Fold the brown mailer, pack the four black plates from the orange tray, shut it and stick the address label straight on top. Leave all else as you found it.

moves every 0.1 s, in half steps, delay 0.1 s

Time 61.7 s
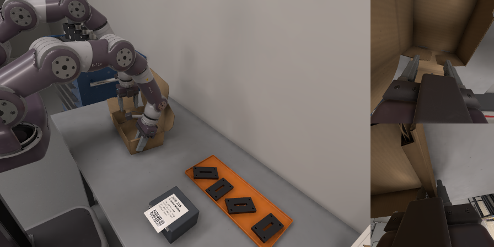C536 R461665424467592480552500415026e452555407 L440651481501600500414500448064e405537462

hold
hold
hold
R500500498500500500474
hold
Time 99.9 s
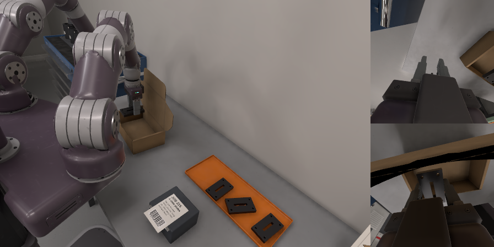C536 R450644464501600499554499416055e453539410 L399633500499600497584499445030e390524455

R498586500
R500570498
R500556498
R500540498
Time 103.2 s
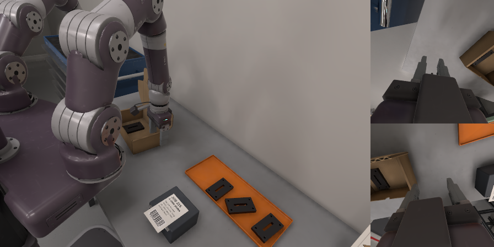C536 R486637409500600500557500418072e475515384 L399632500499600497584499445030e390524455

R581508431
R585510440498498498500
R589510448498498498500
R594510453497496497500
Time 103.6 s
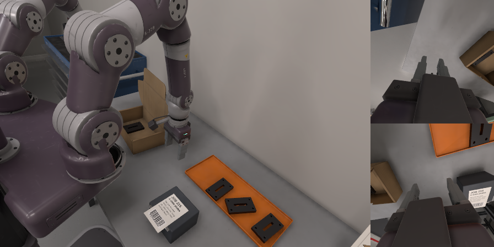C536 R503639395499600501559501419072e488516376 L399632500499600497584499445030e390524455

R597512456499496496500
R596512460500498498500
R598512462500498498500
R598512462500496498500
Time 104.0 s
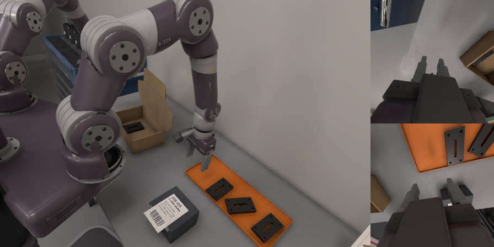C536 R524642386499600501561501421072e501520369 L399632500498600497584499445030e390524455

R590510464
R581508468497498497500
R556506477
R525502490500498498500
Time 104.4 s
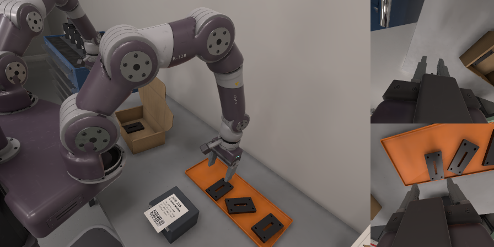C536 R544644379499600500563501422072e512526363 L399632500498600497584500445030e390524455

R505500497
hold
hold
R506522507
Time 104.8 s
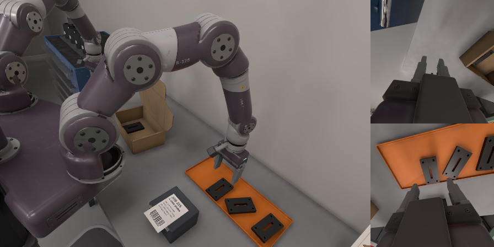C536 R547645377500600500563500423072e513528362 L399632500498600497584500445030e390524455

R511546514
R514562515500498500500
R512566516
R507558511
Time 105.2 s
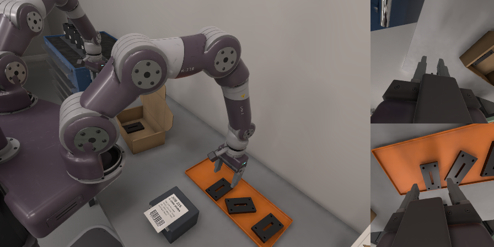C536 R549654380499600500564500423072e517536365 L399632500498600497583500445030e390524455

R503544503
R500532500
R498526498
R500518498
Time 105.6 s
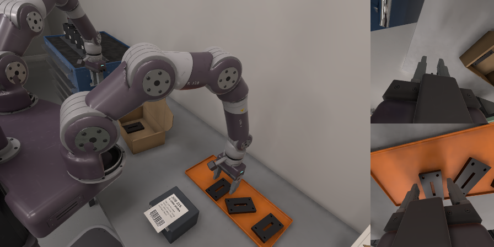C536 R550665382499600500564500423072e520546367 L399632500498600497584500445030e390524455

R500512500
R498506500
hold
hold
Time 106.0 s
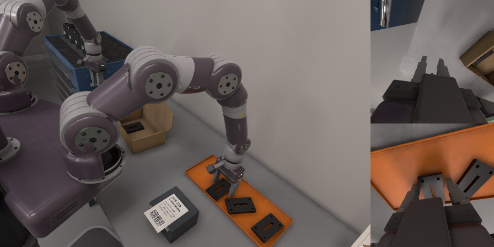C536 R550668382500600500564500423072e521549368 L399632500498600497584500445030e390524455

R500498498500500498460
R500498498500500500460
R500498498500500500460
R500498498500500500490
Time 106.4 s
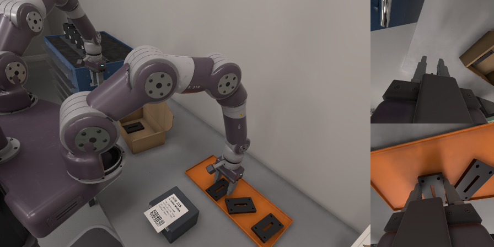C536 R550668382500600500564500423055e521549368 L399632500498600497584500445030e390524455

R498498498500500500490
R498498498502500500490
hold
R500498500500500500500
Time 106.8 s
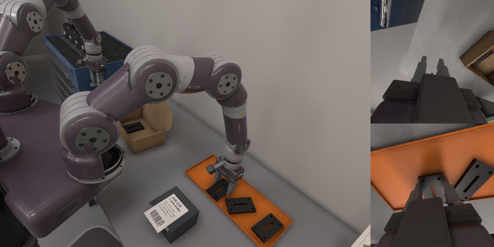C536 R550668382500600500564500423055e521549368 L399632500498600497584500445030e390524455

R500498500
hold
hold
R498466498
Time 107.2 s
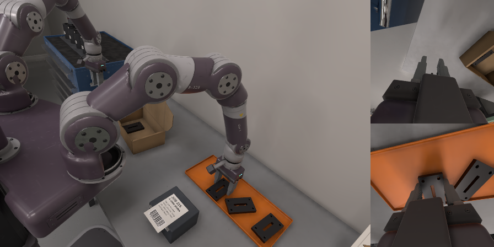C536 R550668382500600500564500423055e521549368 L399632500498600497584500445030e390524455

R496432499
R486412501
R474406504
R453414510
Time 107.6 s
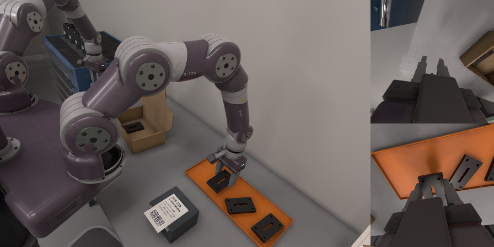C536 R549653382501600500564500423055e517538366 L399632500498600497584500445030e390524455

R430430518498502502500
R413452521500504502500
R403474524500504502500
R399486524500504502500
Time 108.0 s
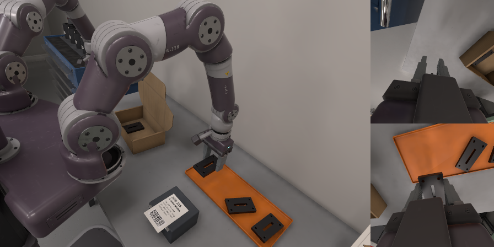C536 R533640386501600500562500422055e505522368 L399632500498600497584500445030e390524455

R399490524500504502500e454474531 Le500502500
R399492526
R399492533500502502500
R402492540500504502500
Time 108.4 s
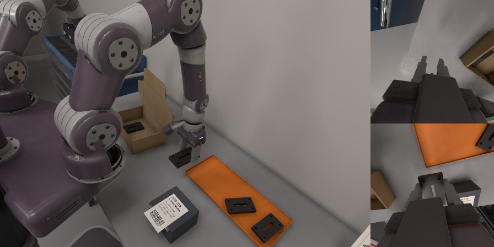C536 R511638393501600500560499420055e494516374 L399632500498600497584500445030e390524455

R406494547500504502500
R414494556
R420492563501502504500
R428494571501504504500
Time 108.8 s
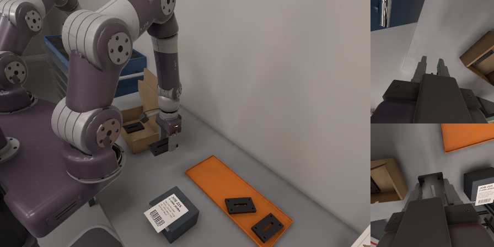C536 R491637405501600499558499419055e481514382 L399632500498600497584500445030e390524455

R433494578
R439494583
R443494586502502502500
R446494588
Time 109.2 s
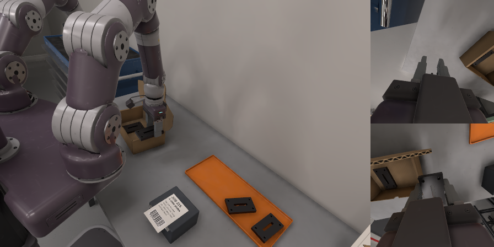C536 R477636423501600499557499418055e470516390 L399632500498600497584500445030e390524455

R446492590502502502500
R448494589
R448494589502502502500
R448494587
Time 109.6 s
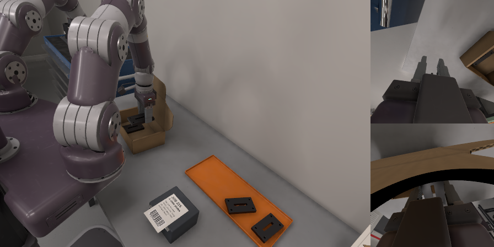C536 R466635443500600499555499417055e462522398 L399632500498600497584500445030e390524455

R448498587502502500500
R452518580
R458544569502502502500
R473572545
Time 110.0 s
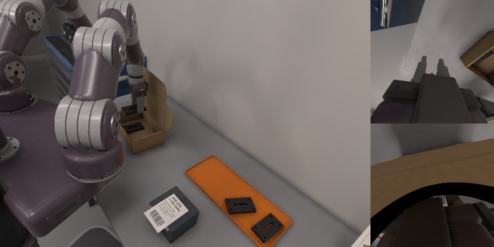C536 R455637461501600499554499416055e455532407 L399632500499600497584500445030e390524455

R490590519
R497588503
R500576498
R500556498
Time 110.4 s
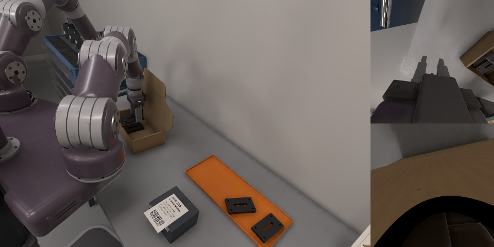C536 R452656466500600500554500416055e454550414 L399632500498600497583500445030e390524455

R500540498
R499530496
R501520496
R501508496
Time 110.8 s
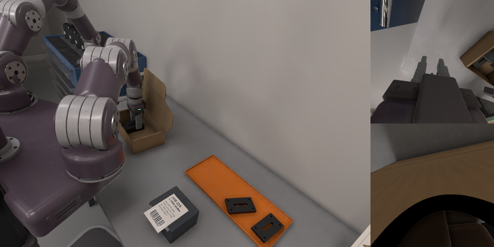C536 R452665466500600500554500416055e453558415 L399632500499600497584499445030e390524455

R502502498
hold
hold
R502500498500500500516
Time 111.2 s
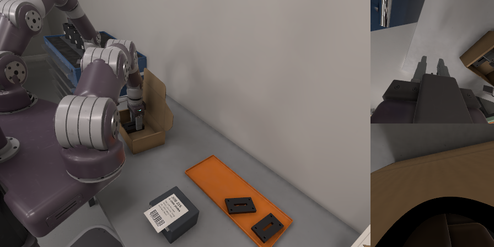C536 R452666466500600500554500416055e454559416 L399632500499600497584499445030e390524455

hold
R500498498
hold
R499492496
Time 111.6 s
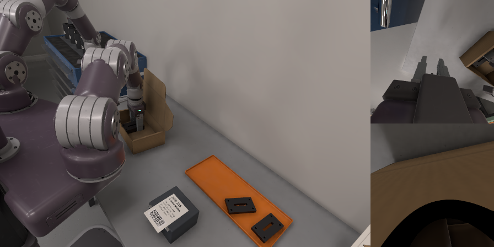C536 R452666466500600500554500416071e454560416 L399632500498600497584499445030e390524455

R502466498
R502434498
R501408496
R502396491
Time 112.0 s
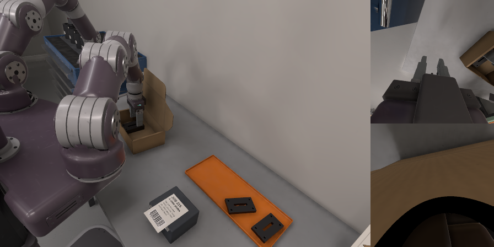C536 R452656466500600500554500416071e454553415 L399633500498600497584499445030e390524455

R513402475
R525416456498504500500
R540450430498506500500
R550478413498506500500
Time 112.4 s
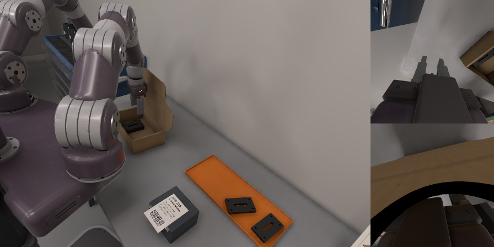C536 R456637459500600501552501415071e455534408 L399632500499600497584499445030e390524455

R554494404498506500500
R556500402498506498500
R554502404498506498500
R553504404498506498500
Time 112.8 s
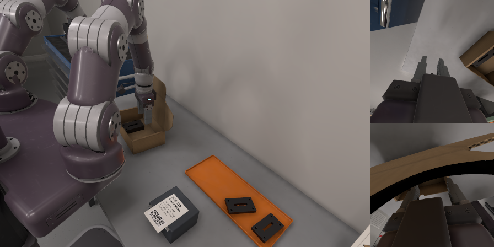C536 R468636439500600501548501412071e462522399 L399632500499600497584499445030e390524455

R554504402498508498500
R556502402498508500500
R557502405500506500500
R560504409500506498500
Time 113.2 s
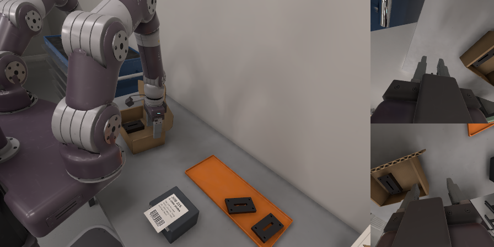C536 R480636418499600501543501410071e470516390 L399632500499600497584499445030e390524455

R564506412498508498500
R572506417498508498500
R577506421498508498500
R582506428498510498500
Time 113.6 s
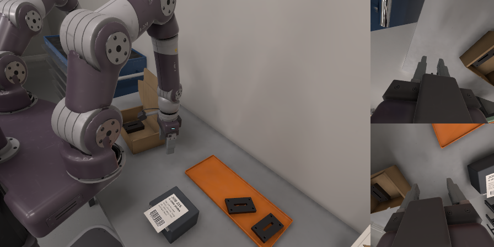C536 R495638400500600501538501408071e481514381 L399632500499600497584499445030e390524455

R588508433498510498500
R591508441498510498500
R594508444500510498500
R595508448500510498500
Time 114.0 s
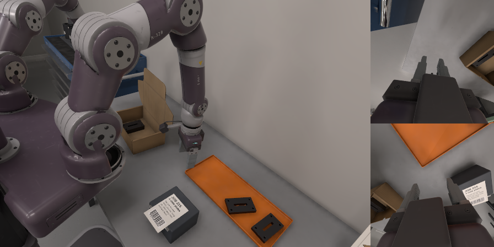C536 R514640387499600501531501405071e494516372 L399632500498600497584499445030e390524455

R595508450498510498500
R597510450498510498500
R597510450500510498500
R597508450500510498500
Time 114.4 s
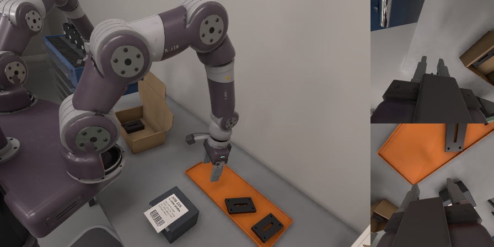C536 R535642376499600501524501403071e506521363 L399632500498600497584500445030e390524455

R597508450497510497500
R595508450497510497500
R586508454500508498500
R569506462500506498500
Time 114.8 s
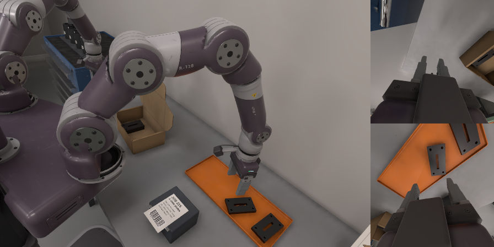C536 R556644366499600500517500401071e517528356 L399632500498600497584500445030e390524455

R540504477
R512500491500502498500
hold
hold
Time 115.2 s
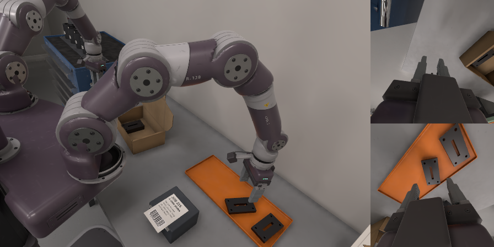C536 R564645362500600500514501401071e521533352 L399632500498600497584500445030e390524455

R498524500
R498550498
R496564499
R496566499500502498500
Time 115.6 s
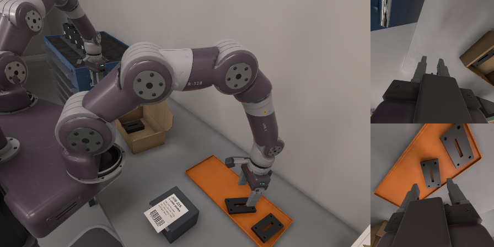C536 R564652362500600500514500401071e523537352 L399632500498600497584500445030e390524455

R496558499
R498544498
R498532498
R498524498
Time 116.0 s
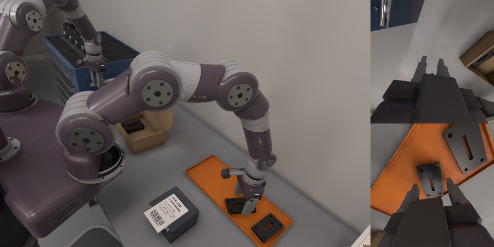C536 R563664362500600500513500401071e526547353 L399632500498600497584500445030e390524455

R498516500
R500512500
hold
R498500498
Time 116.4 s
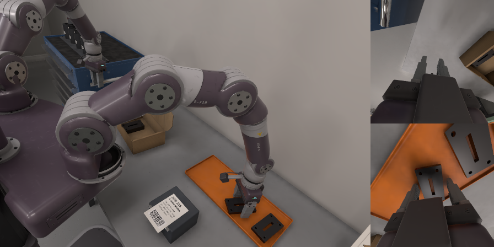C536 R563668362500600500513500401071e527551354 L399632500498600497584500445030e390524455

hold
hold
R498498498500500500460
R498498498500500500460
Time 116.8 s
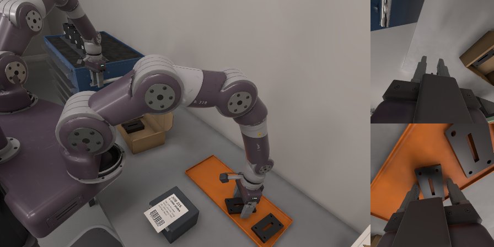C536 R563668362500600500513500401067e527551354 L399632500498600497584500445030e390524455

R500498498500500500460
R500498500500500500490
R498498500500500500490
R498496498500500500490
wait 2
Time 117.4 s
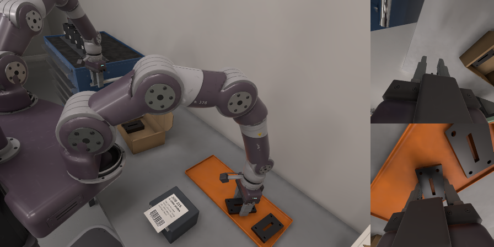C536 R563668362500600500513500401055e527551354 L399632500498600497584500445030e390524455

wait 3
R498466500
R496432501
R486412503
R475406510500498502500
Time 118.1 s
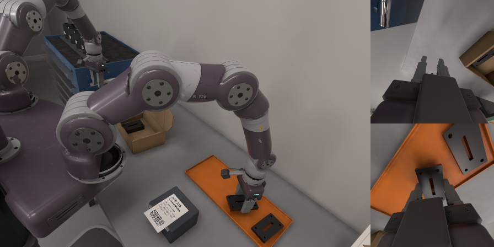C536 R563661362501600500513500401055e525545353 L400632500498600497584500445030e390524455

R455414520500494502500
R435430531500492502500
R418452539500492502500
R409474543498490502500
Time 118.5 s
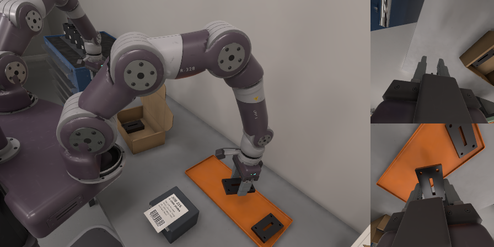C536 R554643366501600500517500401055e516528355 L399632500498600497584500445030e390524455

R406486546500490502500
R406492546500490502500
R405494544500490502500
R403494544500490502500
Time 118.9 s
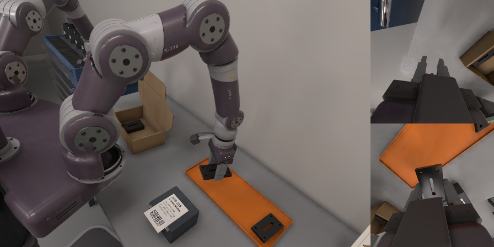C536 R534639377501600500523499403055e505520362 L399632500498600497584500445030e390524455

R404494546500490502500
R404494546502490502500
R406494547502490502500
R409492551500488502500
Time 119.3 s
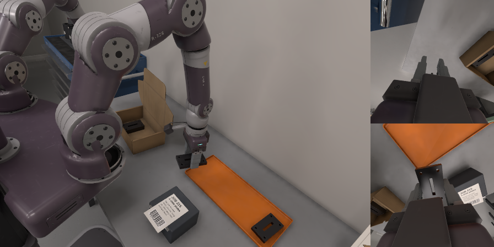C536 R514638387501600500531499405055e494516371 L399632500498600497584500445030e390524455

R411492559500488502500
R415494562502490502500
R421494567503490503500
R426492572501490504500
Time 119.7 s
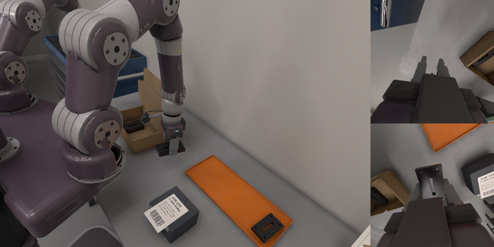C536 R494637400502600499538499408055e481514379 L399632500498600497584500445030e390524455

R429492577500490502500
R434492580502490502500
R436492582502490502500
R439492585502490502500
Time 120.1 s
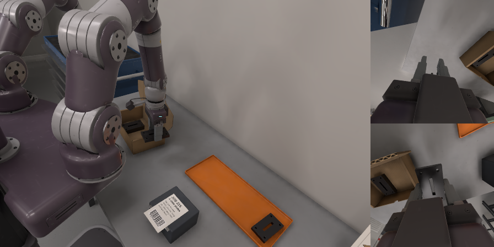C536 R479636417501600499545499411055e470515388 L399632500498600497584500445030e390524455

R439494585502490502500
R442500582502490502500
R450528570502492502500
R461558556502494502500
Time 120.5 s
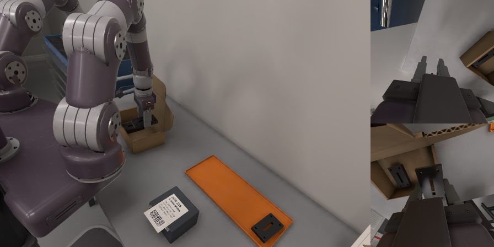C536 R466635436501600499551499414055e461520396 L399632500498600497584500445030e390524455

R476582532502496502500
R492594510
R498590500
R500574498
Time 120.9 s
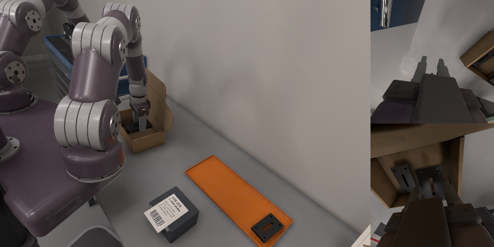C536 R460652444500600499554499416055e459536406 L399633500498600497583500445030e390524455

R499556496
R499542496
R500528498
R502518498
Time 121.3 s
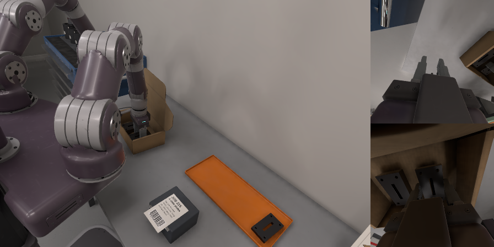C536 R460666444500600500554500416055e459547410 L399632500499600497584499445030e390524455

R502508498
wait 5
R502498498
hold
R501498496
hold
